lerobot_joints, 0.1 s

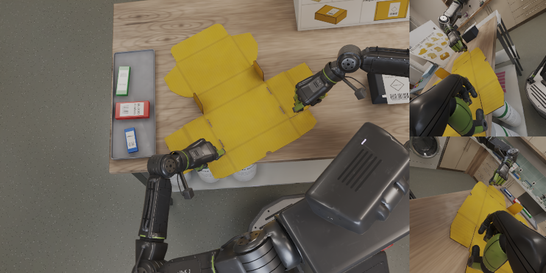R joints 59 62 -76 111 106 -52 -54, 381 -163 887, 0 11 -99, 2 99 11, 14, tips 17 26 106, 17 67 108, 6 43 75, -10 40 67, -22 39 59. L joints 25 57 -33 111 98 -69 -57, 374 189 886, 2 -16 -99, -4 99 -16, 14, tips 17 -26 106, 17 -67 108, 6 -43 75, -10 -40 66, -21 -39 59. Torso joints 436. Base. Camera 9 262 2179, 33 -7 -94, -47 -88 -10
{"right_j1.pos": 59.3, "right_j2.pos": 62.2, "right_j3.pos": -75.9, "right_j4.pos": 110.8, "right_j5.pos": 106.2, "right_j6.pos": -52.5, "right_j7.pos": -54.4, "right_grip.pos": 15, "right_thumb_x.pos": 17.1, "right_thumb_y.pos": 26.1, "right_thumb_z.pos": 106.0, "right_index_x.pos": 17.1, "right_index_y.pos": 67.4, "right_index_z.pos": 107.9, "right_middle_x.pos": 6.1, "right_middle_y.pos": 43.3, "right_middle_z.pos": 74.6, "right_ring_x.pos": -9.7, "right_ring_y.pos": 40.3, "right_ring_z.pos": 66.6, "right_little_x.pos": -21.6, "right_little_y.pos": 38.9, "right_little_z.pos": 59.3, "left_j1.pos": 25.4, "left_j2.pos": 57.0, "left_j3.pos": -33.4, "left_j4.pos": 111.0, "left_j5.pos": 97.9, "left_j6.pos": -68.7, "left_j7.pos": -56.8, "left_grip.pos": 15, "left_thumb_x.pos": 17.1, "left_thumb_y.pos": -26.0, "left_thumb_z.pos": 106.2, "left_index_x.pos": 17.3, "left_index_y.pos": -67.4, "left_index_z.pos": 107.9, "left_middle_x.pos": 6.1, "left_middle_y.pos": -43.4, "left_middle_z.pos": 74.6, "left_ring_x.pos": -9.9, "left_ring_y.pos": -40.2, "left_ring_z.pos": 65.8, "left_little_x.pos": -20.8, "left_little_y.pos": -38.9, "left_little_z.pos": 59.3, "t1.pos": 436.4, "forward.pos": 0.0, "left.pos": 0.0, "turn_left.pos": 0.0}

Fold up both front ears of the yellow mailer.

{"right_j1.pos": 56.8, "right_j2.pos": 63.8, "right_j3.pos": -77.2, "right_j4.pos": 113.9, "right_j5.pos": 103.1, "right_j6.pos": -50.1, "right_j7.pos": -53.4, "right_grip.pos": 15, "right_thumb_x.pos": 17.1, "right_thumb_y.pos": 25.9, "right_thumb_z.pos": 106.0, "right_index_x.pos": 16.9, "right_index_y.pos": 68.1, "right_index_z.pos": 107.9, "right_middle_x.pos": 6.0, "right_middle_y.pos": 43.4, "right_middle_z.pos": 74.9, "right_ring_x.pos": -9.7, "right_ring_y.pos": 40.4, "right_ring_z.pos": 66.7, "right_little_x.pos": -21.3, "right_little_y.pos": 38.8, "right_little_z.pos": 59.7, "left_j1.pos": 20.6, "left_j2.pos": 59.2, "left_j3.pos": -33.1, "left_j4.pos": 113.6, "left_j5.pos": 97.1, "left_j6.pos": -65.3, "left_j7.pos": -57.9, "left_grip.pos": 15, "left_thumb_x.pos": 17.2, "left_thumb_y.pos": -25.8, "left_thumb_z.pos": 106.2, "left_index_x.pos": 16.5, "left_index_y.pos": -68.0, "left_index_z.pos": 108.3, "left_middle_x.pos": 6.1, "left_middle_y.pos": -43.4, "left_middle_z.pos": 74.8, "left_ring_x.pos": -9.8, "left_ring_y.pos": -40.6, "left_ring_z.pos": 66.5, "left_little_x.pos": -21.1, "left_little_y.pos": -39.1, "left_little_z.pos": 59.4, "t1.pos": 436.4, "forward.pos": 0.1, "left.pos": 0.0, "turn_left.pos": 0.0}
